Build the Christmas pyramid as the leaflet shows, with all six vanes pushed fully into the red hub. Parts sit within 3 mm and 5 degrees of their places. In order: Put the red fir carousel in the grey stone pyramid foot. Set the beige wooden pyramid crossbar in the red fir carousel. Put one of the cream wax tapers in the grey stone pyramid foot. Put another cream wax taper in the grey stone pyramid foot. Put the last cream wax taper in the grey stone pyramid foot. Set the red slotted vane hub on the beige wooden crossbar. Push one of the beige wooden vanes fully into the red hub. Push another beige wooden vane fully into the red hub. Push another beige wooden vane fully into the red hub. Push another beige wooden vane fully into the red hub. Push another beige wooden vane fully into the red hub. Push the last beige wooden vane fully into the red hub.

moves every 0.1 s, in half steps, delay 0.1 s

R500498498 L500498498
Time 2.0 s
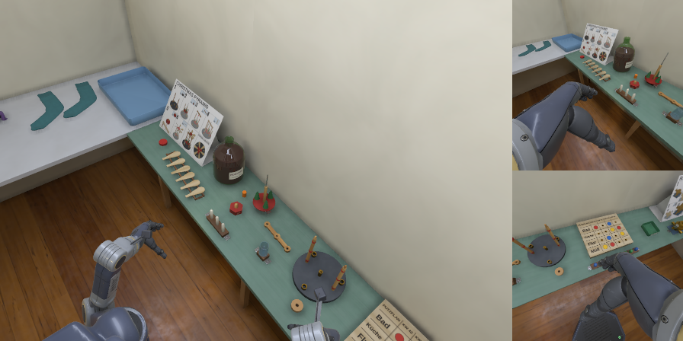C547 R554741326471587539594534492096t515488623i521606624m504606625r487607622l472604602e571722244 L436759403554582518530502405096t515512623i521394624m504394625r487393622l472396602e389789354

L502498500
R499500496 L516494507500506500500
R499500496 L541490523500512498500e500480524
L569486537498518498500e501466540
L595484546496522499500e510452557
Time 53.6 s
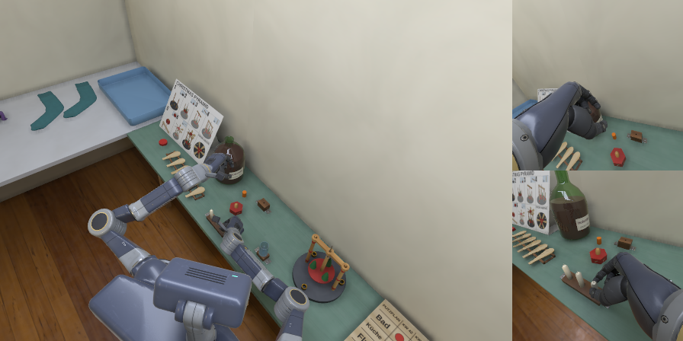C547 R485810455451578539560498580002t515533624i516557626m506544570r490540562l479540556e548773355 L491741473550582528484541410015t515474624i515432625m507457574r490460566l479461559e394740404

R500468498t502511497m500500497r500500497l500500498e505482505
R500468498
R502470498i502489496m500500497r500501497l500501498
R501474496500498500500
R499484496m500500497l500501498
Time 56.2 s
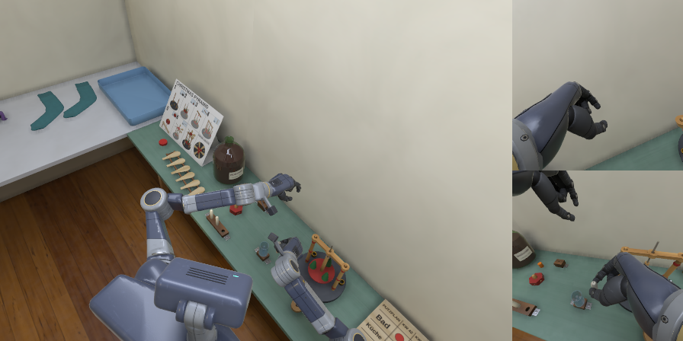C547 R545773409464577552581498559003t515533625i516557626m506545562r490542556l478542551e592776319 L557749449552582524432557453015t515474624i515432625m507457574r490460566l479461559e436738425

R581498431498496500500e522524397 L570554471511518504500
R581504431498496500500e512526392 L551540479509514503500
R579508431500496500500e499528391 L530524487506510501500
R577512432500496500500t503512497r500501500e487530393 L513510492
R578516434e476530401
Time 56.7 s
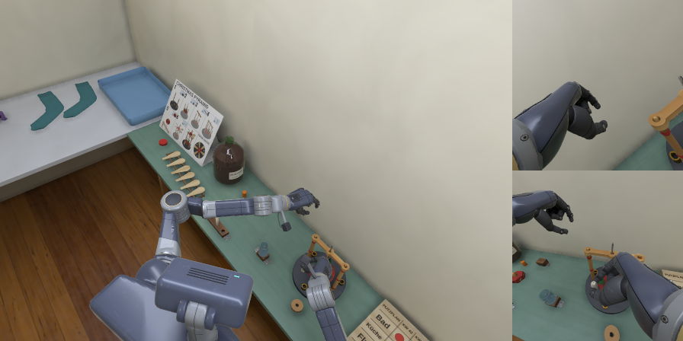C547 R568774390462577551579499562003t515533625i516557626m506545562r490542556l478542551e594784289 L572760444552582523425557468015t515474624i515432625m507457574r490460566l479461559e446742426

R580524437500498500500e466530411
R582532445e460528422
R584542459498498500500
R583548477498498500500
R581552508500494500500 L498500500
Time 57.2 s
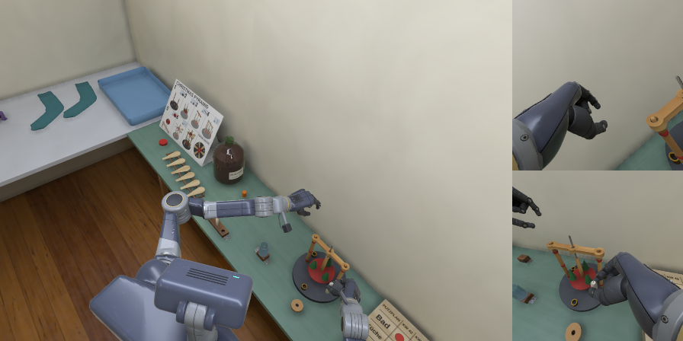C547 R591783376460577549578499563003t516533625i516557626m506545562r490543556l478542551e584791270 L572760443553582523425558468015t515474624i515432625m507457574r490460566l479461559e446742426

R574552538500490500500
R560542567500482500500e538474544
R545528585500476500500e552460564
R529520584500474498500e545464571
R514520571500476498500e530474566
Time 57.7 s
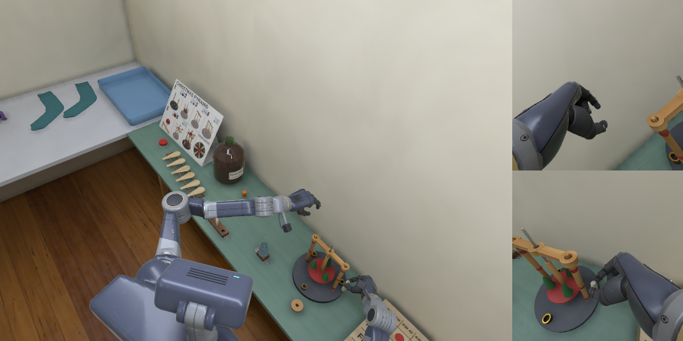C547 R608795391452577542566501575003t516533625i516557626m506545562r490543556l478542551e593785282 L572761444553582523425557468015t515474624i515432625m507457574r490460566l479461559e447742426

R503520540502486500500e511490541
R498520513t500512496i501490497
R496514501
hold
Rt501511497i502488496
